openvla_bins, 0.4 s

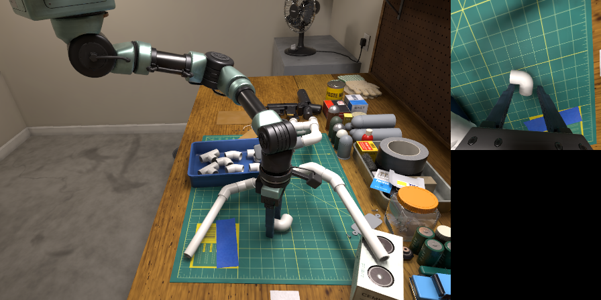R 116 178 719, 6 84 55, -41 52 -75, 48. Camera 563, -5 -84 -54

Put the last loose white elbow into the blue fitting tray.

128 128 128 128 128 128 26
